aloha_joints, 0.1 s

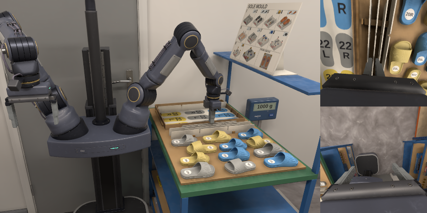R joints -11 12 9 94 -21 82 25, 412 -170 306, 0 0 -100, 0 -100 0, 110. L joints 42 21 -65 111 34 44 -33, 31 570 80, 0 0 -100, 100 1 0, 9. Torso joints 527. Base. Camera 1205 80 642, -92 17 -36, 18 98 0
[0.737, 0.362, -1.126, 1.930, 0.591, 0.771, -0.570, 0.08, -0.200, 0.215, 0.162, 1.636, -0.364, 1.433, 0.437, 1.00, 0.527, 0.000, 0.000, 0.000]

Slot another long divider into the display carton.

[0.771, 0.384, -1.094, 1.932, 0.622, 0.755, -0.594, 0.09, -0.200, 0.215, 0.162, 1.635, -0.364, 1.433, 0.437, 1.00, 0.527, 0.000, 0.000, 0.000]
